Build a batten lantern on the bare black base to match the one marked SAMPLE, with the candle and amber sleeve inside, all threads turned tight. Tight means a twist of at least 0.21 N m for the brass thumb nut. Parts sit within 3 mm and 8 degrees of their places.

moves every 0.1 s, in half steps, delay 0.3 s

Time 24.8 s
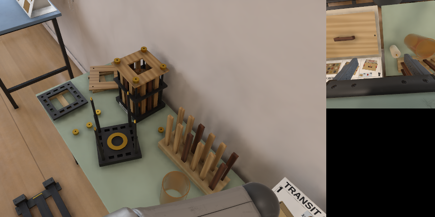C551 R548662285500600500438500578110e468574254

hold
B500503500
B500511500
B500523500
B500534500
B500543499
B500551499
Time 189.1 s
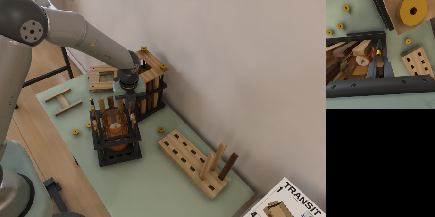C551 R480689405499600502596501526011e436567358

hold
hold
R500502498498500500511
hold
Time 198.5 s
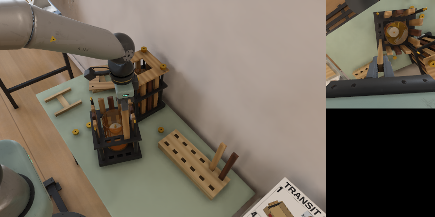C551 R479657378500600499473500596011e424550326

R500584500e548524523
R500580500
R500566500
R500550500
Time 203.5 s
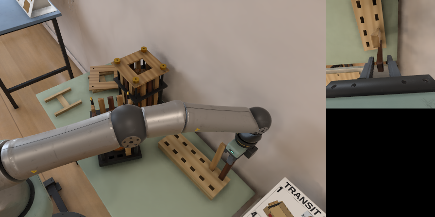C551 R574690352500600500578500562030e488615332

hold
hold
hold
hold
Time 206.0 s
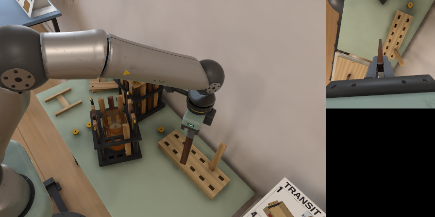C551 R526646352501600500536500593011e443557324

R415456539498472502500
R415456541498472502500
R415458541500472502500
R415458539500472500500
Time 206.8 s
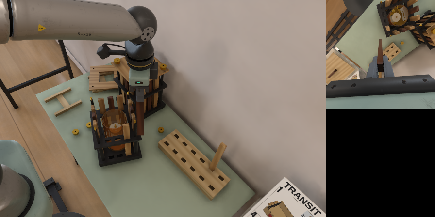C551 R488627370501600500493500600011e414546319

R457534512500486500500
R482566505500494502500
R496586501
R500590500
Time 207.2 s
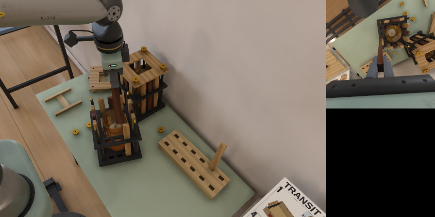C551 R471625375501600500475500597011e406545316

R500572500
R500550500
R500524500
hold
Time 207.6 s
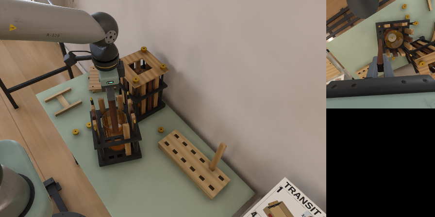C551 R470644376500600500473500596011e412546319

hold
hold
R500512500
R502524500
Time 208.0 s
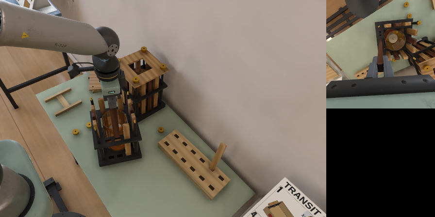C551 R470648376500600500473500596011e413546320

R502526502
R500528502
R500544500
R500560500
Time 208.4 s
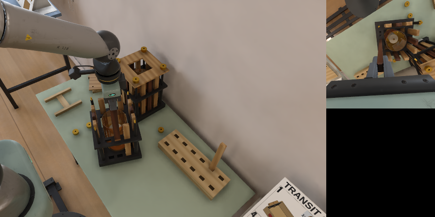C551 R470652376500600500473500596011e415547322

R500572500
R500580500
R502582500
R500580500e553524529
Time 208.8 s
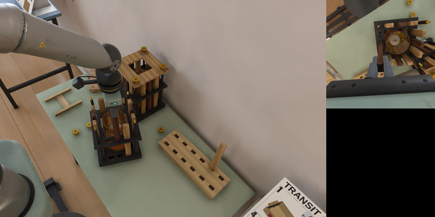C551 R470665376500600500473500596011e422549326

R500566500
R500550498
R500534500
R500524500500500500511
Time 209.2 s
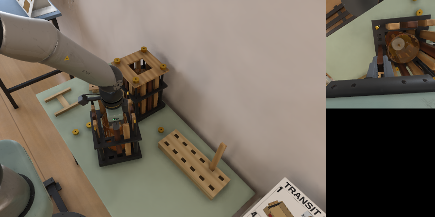C551 R470682376500600500473500596011e432554332

R500512500
hold
hold
hold
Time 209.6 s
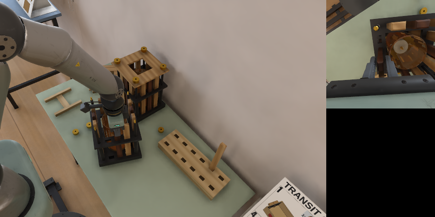C551 R470688376500600500473500596022e436556335

hold
R500480500
R500458500
R502436500
R508424499500502500508
R532432495500510500500
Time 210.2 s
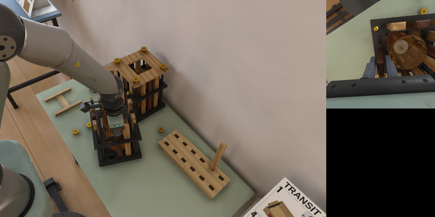C551 R470685376500600500473500596022e433554333

R559450491500520500500
R587472489500528500500
R601488485498534500500
R607498484498536500500
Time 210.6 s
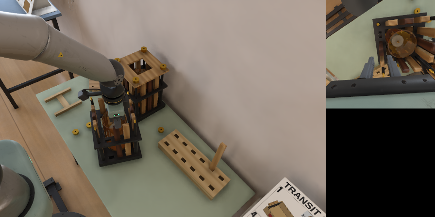C551 R475670375500600500479500598030e428551327

R607504486500536500500
R605508487502536498500
R605512485500536498500
R605514485500536500500
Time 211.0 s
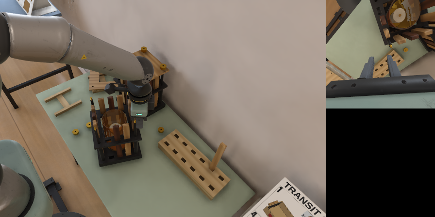C551 R498668372500600499505501600030e440557330

R607516486500536500500
R607516484500536498500
R605516487500534498500
R605514487500534498500
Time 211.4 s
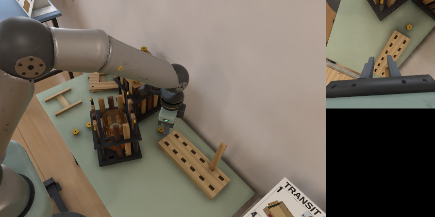C551 R521670368499600500532501595030e454567334

R605514485502536498500
R603514485502536498500
R597514488500532498500
R577512491500524500500
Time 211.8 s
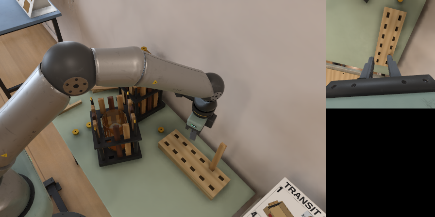C551 R545673365499600499557501582030e469581337

R553508492500518500500
R528504496500510498500
hold
hold
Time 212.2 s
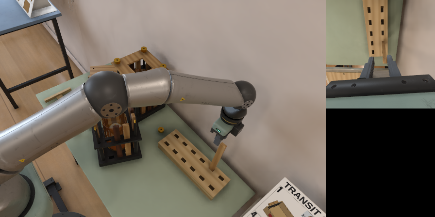C551 R564676362499600500574501568030e480599338

hold
R498516500
R496532499
R498546498500502500500
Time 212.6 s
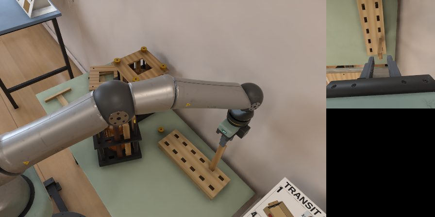C551 R566677362500600499575501566030e481600338

R500552500
R500544500
R500530500
R498514500
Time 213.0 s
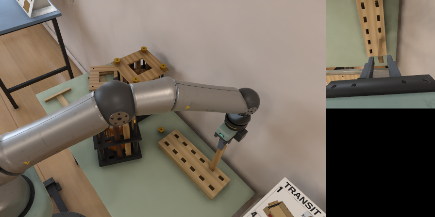C551 R565684362500600499576501565030e482603338

hold
R500500500
R500500500502500500470
hold
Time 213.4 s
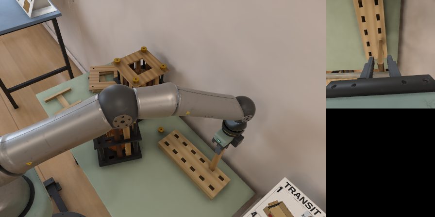C551 R565690362500600499576501565030e482604338

R500500500500500500500
hold
hold
hold
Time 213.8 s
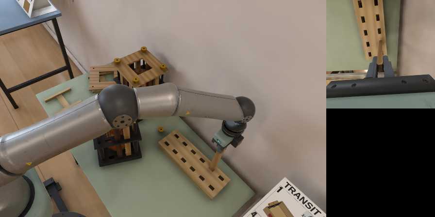C551 R565690362500600500576500565011e482604338

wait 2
R500496500
R500476500
R500452500
R500430500
R494416501500498500500
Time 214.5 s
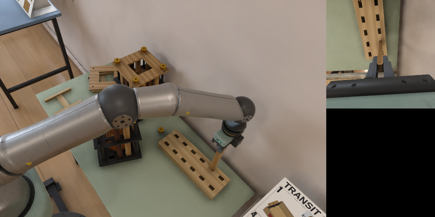C551 R565689362500600500576500565011e482603338

R468416503500490500500e470436488
R442424506500482500500
R422434507500476500500
R412442509498472500500
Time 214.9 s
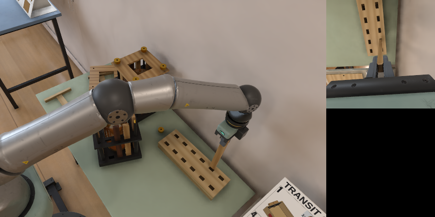C551 R564673362500600500575500566011e477593337

R406446510498472502500
R406446510500472502500
R408446509500470502500
R406446510500470502500
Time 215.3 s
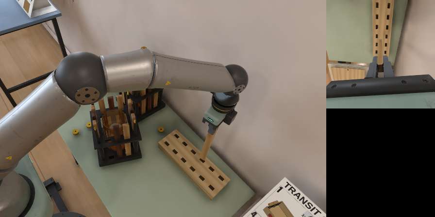C551 R544657364501600500559500581011e462573334

R406448510500472502500
R406446510498472500500
R409446511498470500500
R409448511500470502500
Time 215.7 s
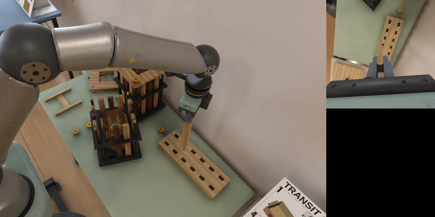C551 R525647366500600500541500591011e445559330

R408448509500472502500
R406446510500472502500
R405448512500470502500
R404454510500470502500
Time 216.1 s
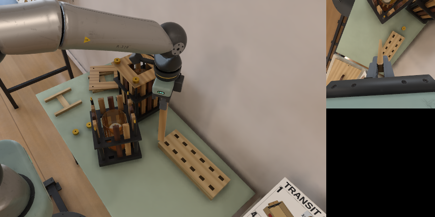C551 R505635368501600500520500598011e427550324

R402458510498470500500
R400462511498470500500
R405476512500470502500
R413492511500472502500
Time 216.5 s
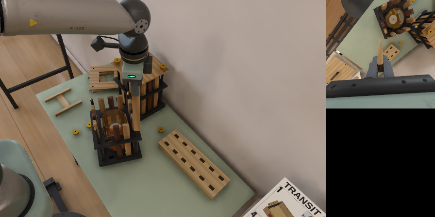C551 R483625370500600500497500600011e410546317

R440522507500482502500
R470550504500490502500
R492578501
R498590500
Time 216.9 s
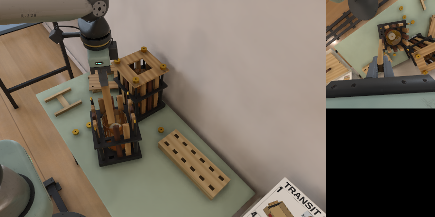C551 R463621373501600500476500597011e398545312

R500576500
R500554500
R500526500
R500506500
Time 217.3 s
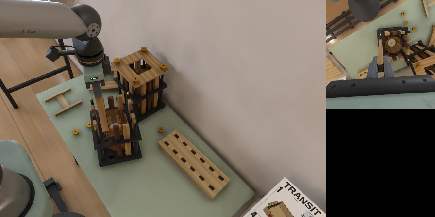C551 R461638373499600500473500596011e403545314

hold
hold
R500518500
R500536500
R500538500
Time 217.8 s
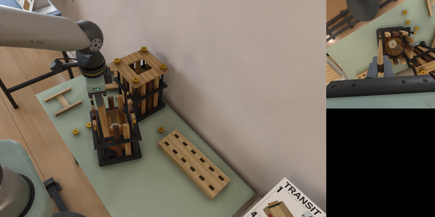C551 R461643373500600500473500596011e404545315

R500530500
R498526500
R500528500
R500544500
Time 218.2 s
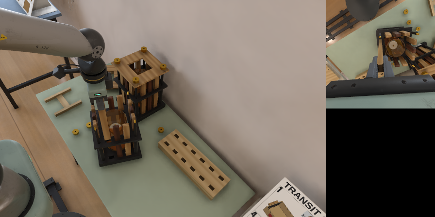C551 R461651373500600500473500596011e407546318

R500562500
R500572500
R500580500
R500582500
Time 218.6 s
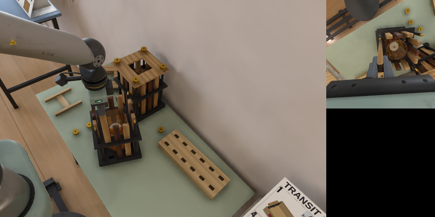C551 R461659373500600500473500596011e413547321

R500578500
R498564500
R500548500
R500534498
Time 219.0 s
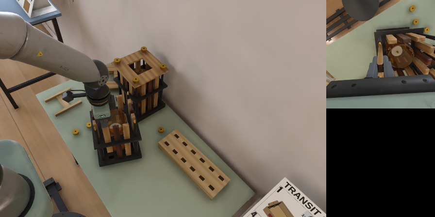C551 R461677373499600500473500596011e424550329

R500526498500500500511
R500514500
hold
hold
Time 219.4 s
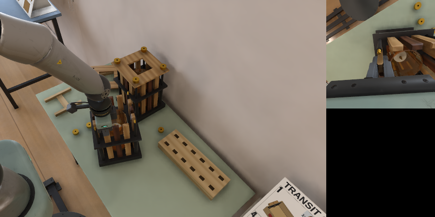C551 R461687373500600500473500596014e430554334

hold
hold
R500480500
R500458500
R500438500
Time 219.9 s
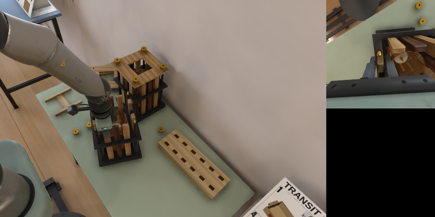C551 R461688373500600500473500596022e430554335

R499430504500500500540
R494440527500502500540
R490458554500502500540
R486480581498502500515
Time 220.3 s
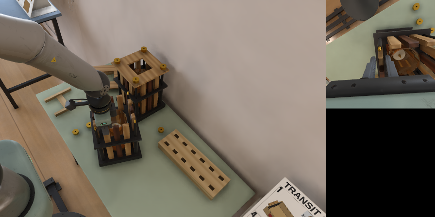C551 R461678373500600500473500596022e421549328

R482496596498504500500
R479504604500504500500e532522552
R479506604
R481506602502504500500
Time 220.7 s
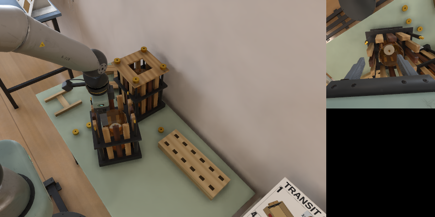C551 R458670387500600499475500597076e422551333

R479508604
R481510604500502500500
R481514602500504500500
R481518602502504500500
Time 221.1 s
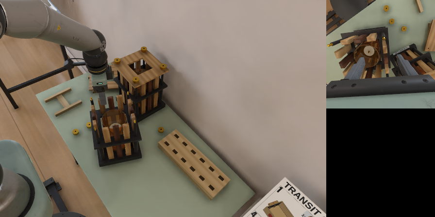C551 R454671410500600500478500597076e428557346

R481520602502504500500
R480522600
R480526600502502500500
R480528600502504500500
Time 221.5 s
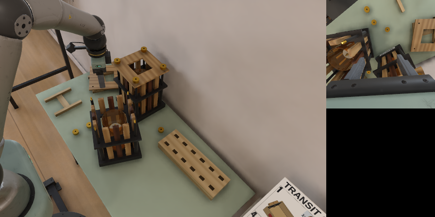C551 R450674433500600499480501598076e430567363

R482534598
R483546591500502500500
R486560581502502500500
R489578564502502500500
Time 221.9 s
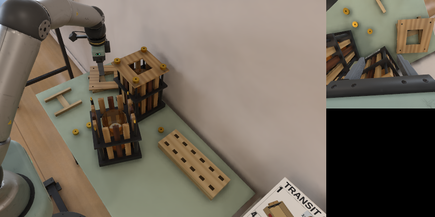C551 R445680456500600500483500599076e429582379

R491590548
R494600531
R497602521502502500500
R498602516
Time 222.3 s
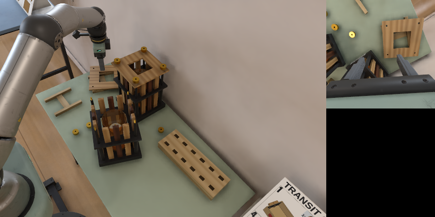C551 R442695472500600499484501599076e428602392

R498596516
R498576512
R499552506
R501526504
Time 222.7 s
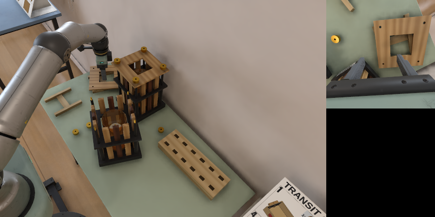C551 R441718477499600499485500599076e427620398

hold
hold
hold
R500520500
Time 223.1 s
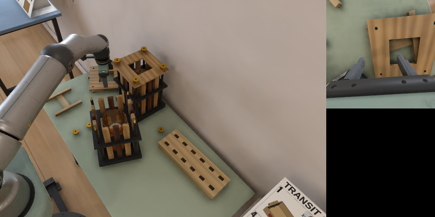C551 R441727478500600500485500599076e427627400

R500540498
R500544498
R500534500
R500520500
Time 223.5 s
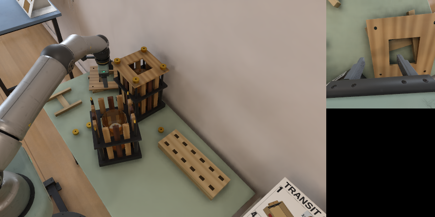C551 R441730478500600500485500599076e427630400

hold
hold
R500500500500500498464
hold
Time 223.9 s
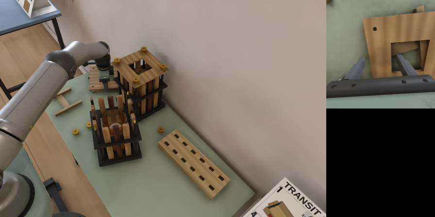C551 R441737478500600500485500599076e427634400

R498500500500500500500
hold
hold
hold
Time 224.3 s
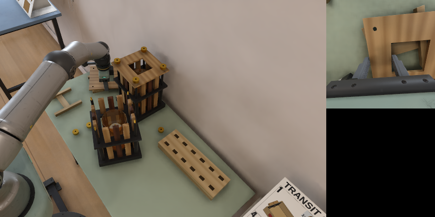C551 R441737478500600500485500599049e426634401

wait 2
R500496500
R500482500
R500462500e507468495
R500436500e509450493
R502416502
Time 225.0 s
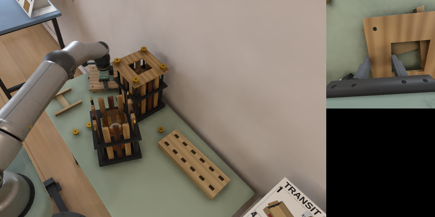C551 R441735478500600500485500599049e426632400

R500402502
R500398500
R500396500
R500394500
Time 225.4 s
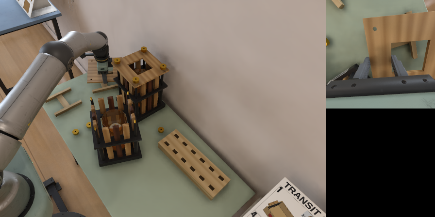C551 R441718478500600500485500599049e427619398

R500396500
R500396500
R500396500
R500398498
